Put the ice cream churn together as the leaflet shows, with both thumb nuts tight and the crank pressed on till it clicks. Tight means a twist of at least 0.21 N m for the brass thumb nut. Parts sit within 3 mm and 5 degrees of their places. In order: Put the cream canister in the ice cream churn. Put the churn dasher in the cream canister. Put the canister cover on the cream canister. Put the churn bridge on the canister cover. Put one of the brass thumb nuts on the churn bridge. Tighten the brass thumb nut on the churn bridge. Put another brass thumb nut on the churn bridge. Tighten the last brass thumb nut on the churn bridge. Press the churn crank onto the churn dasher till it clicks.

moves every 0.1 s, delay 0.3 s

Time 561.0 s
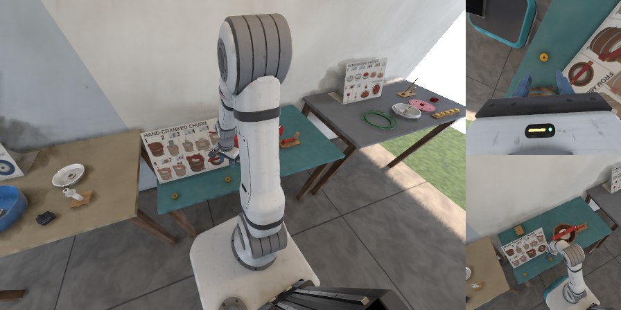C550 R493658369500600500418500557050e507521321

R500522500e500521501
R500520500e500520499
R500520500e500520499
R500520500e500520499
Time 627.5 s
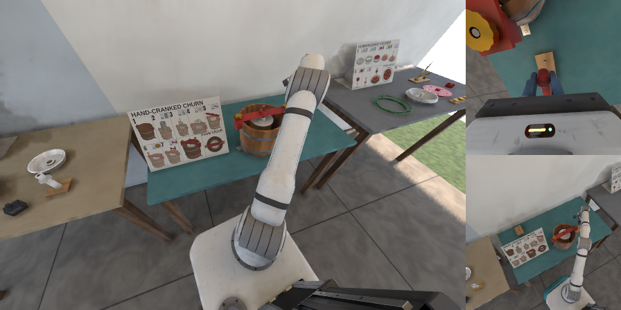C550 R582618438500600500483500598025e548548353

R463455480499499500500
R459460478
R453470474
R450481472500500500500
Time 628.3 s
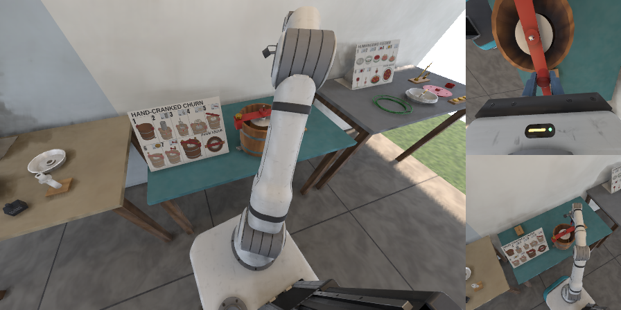C550 R548588420500600500482500598025e529525329

R489519494
R496514498
R500508499
hold
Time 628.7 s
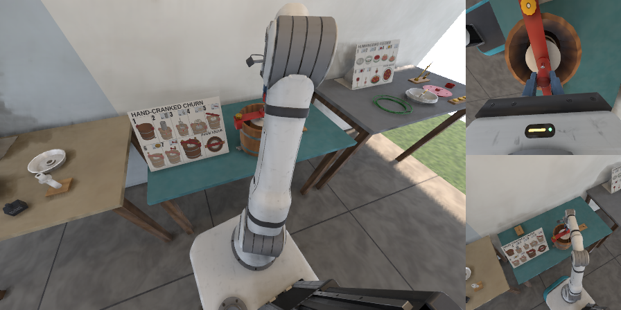C550 R537595414500600500482500598025e525521323

hold
R500499500
hold
R500501501
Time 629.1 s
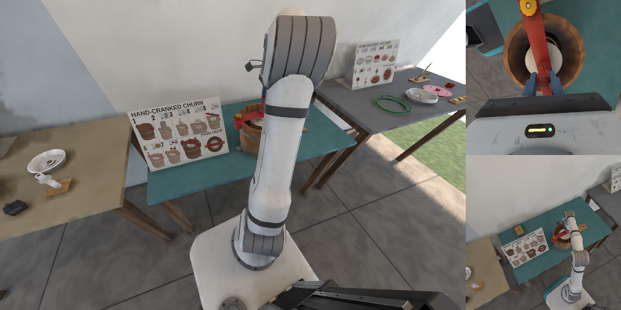C550 R537597414500600500482500598025e525521323

R500503501501501500500
R500504501
R500504500
R500505500
R500506500
R500505500
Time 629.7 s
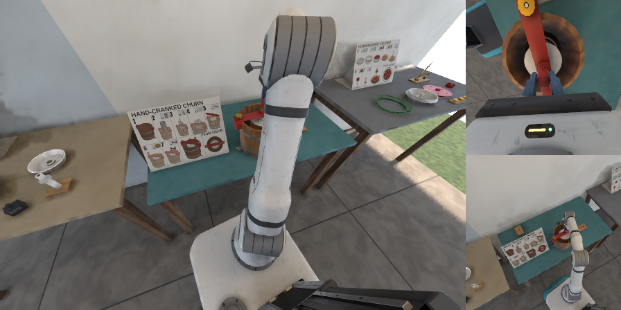C550 R537598414500600500483499598025e525521324

R500505500
R500506500
R500506500
R500505500
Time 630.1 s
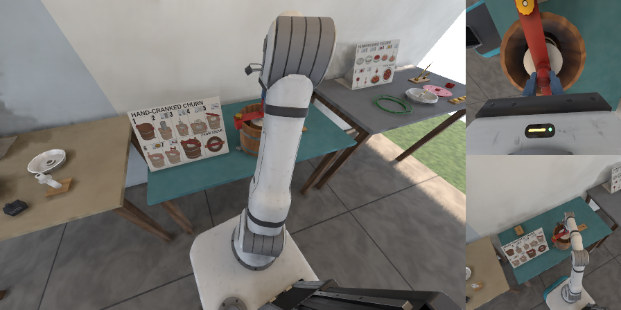C550 R537601414500600500483499598025e525522324

R500504500
R500503500
R500502500500500500500
hold
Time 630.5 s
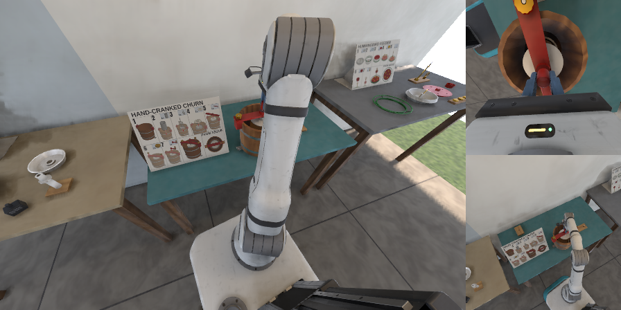C550 R537603414500600500483500598025e525522325

hold
R500509500
R500514500
R500515500
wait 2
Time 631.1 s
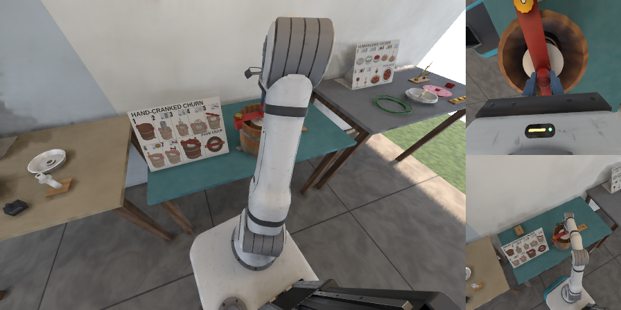C550 R537604414500600501483499598025e525522325

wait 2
R499507500
R499503500
R500500500
R500498500
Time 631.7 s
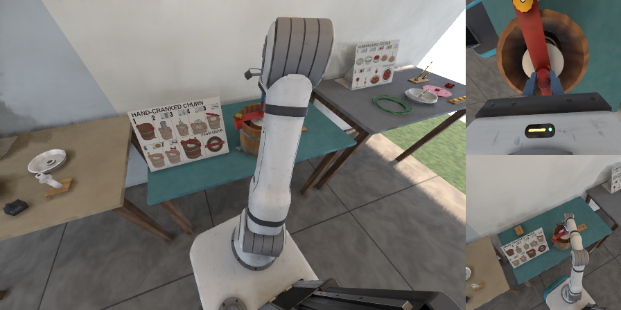C550 R537604414500600501483499598025e525522325

hold
hold
hold
hold
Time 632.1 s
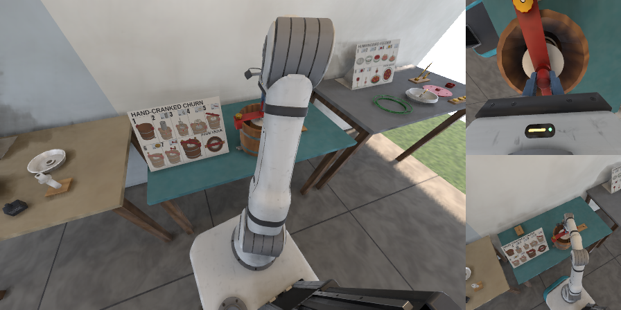C550 R537604414500600500483500598025e525522325

hold
R500499500
R500500500
hold
hold
hold
R500500500500500500521
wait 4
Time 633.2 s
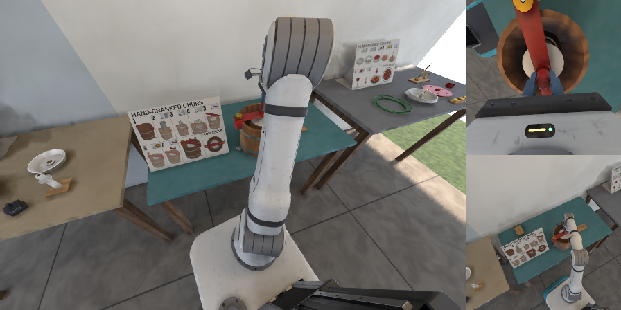C550 R537604414500600501483500598034e525522325

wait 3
R500495500
R500488500
R499476500500500501500
R499467500499500504500
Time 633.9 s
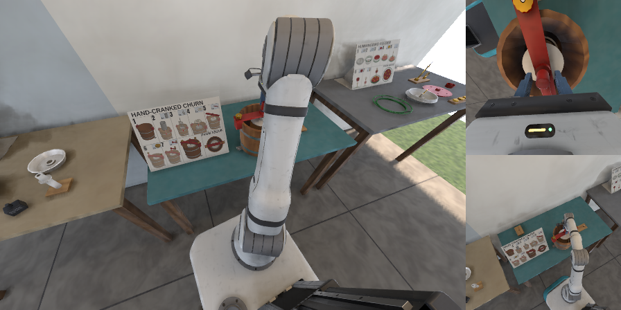C550 R537604414500600500483500598046e525522325

R498462499497500514500
R498462500495500525524
R499464500494500531500
R500467501494500532500
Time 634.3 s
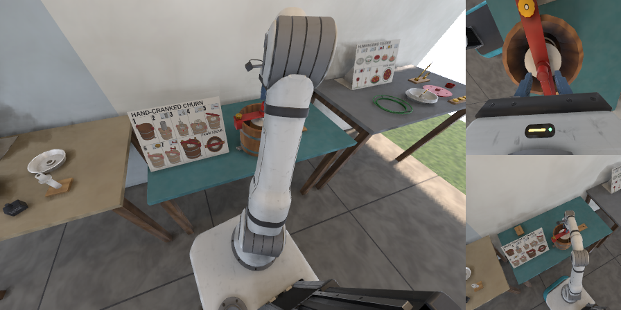C550 R536593414495600499482500598046e527522324

R501470501495500528500
R503474501496500523500
R503480500497500516500
R503487500498500510500
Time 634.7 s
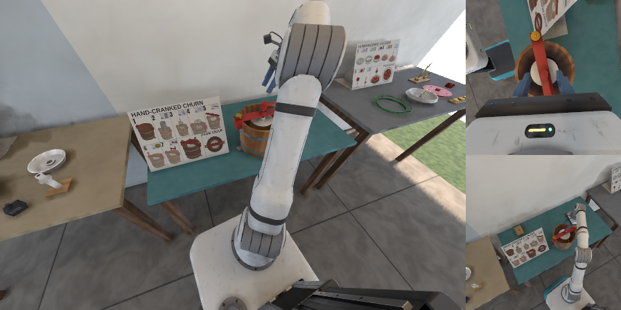C550 R536578414454588492482500598061e536527331

R501494500
R500498500
hold
hold
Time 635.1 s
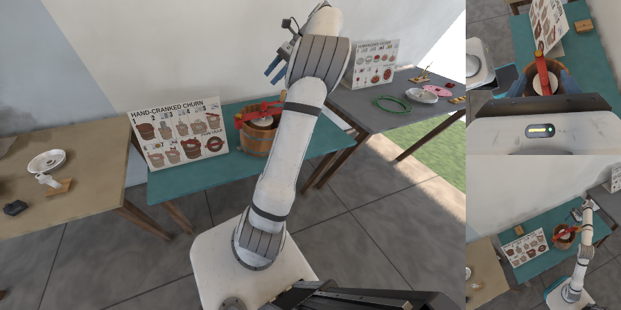C550 R537570414437577489482500598070e540530334

hold
hold
hold
hold
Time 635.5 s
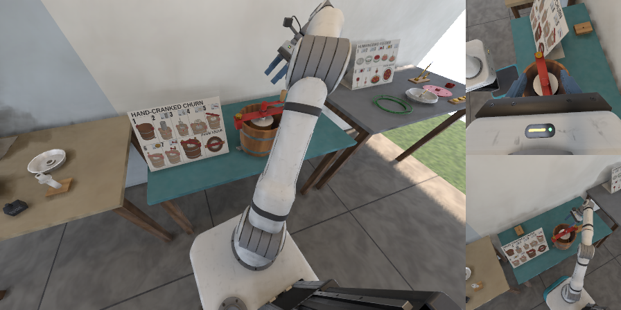C550 R537570414437577489482500598070e540530334

hold
hold
hold
hold
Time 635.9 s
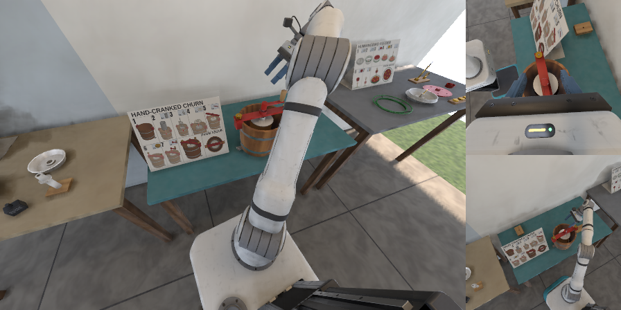C550 R537570414437577489482500598070e540530334

done
